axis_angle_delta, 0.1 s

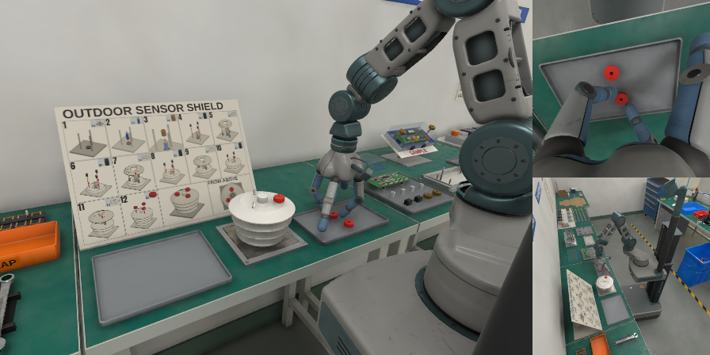R 452 -29 31, 0 0 -100, 70 71 0, 26, tips 0 -22 158, 124 0 138, 0 23 158, -124 0 138. Base. Camera -136 396 411, 85 -34 -40, -35 -94 5

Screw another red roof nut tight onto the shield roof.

position: 0.0 0.0 -0.8; rotation: 0.19 -0.89 -0.42 0.1; gripper: 1.6; thumb: 0.0 0.6 0.0; index: 0.0 0.0 0.1; middle: 0.0 -0.6 0.0; ring: 0.0 0.0 0.0
base: 0.0 0.0 0.0
